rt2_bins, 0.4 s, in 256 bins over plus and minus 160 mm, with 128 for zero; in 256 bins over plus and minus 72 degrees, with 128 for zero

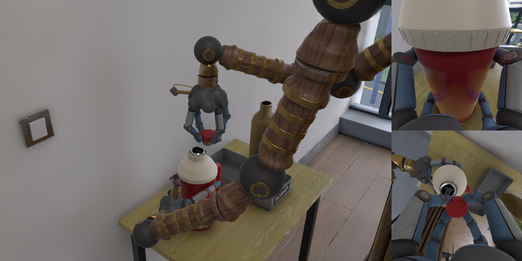R 535 260 347, 0 -1 -100, 5 -100 1, 47, tips 0 -33 178, 34 0 178, 0 34 178, -33 0 178. L 533 301 111, 48 -86 -19, -56 -46 69, 165, tips 0 93 180, 90 -5 180, 6 -91 180, -88 6 180. Base. Camera -392 788 981, 77 -40 -50, -47 -88 -1

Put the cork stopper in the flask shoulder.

0 126 156 115 128 128 128 213 128 128 128 128 128 128 128 128 128 128 128 128 128 128 128 128 128 128 59 126 144 129 150 109 135 148 106 134 108 148 135 128 128 128
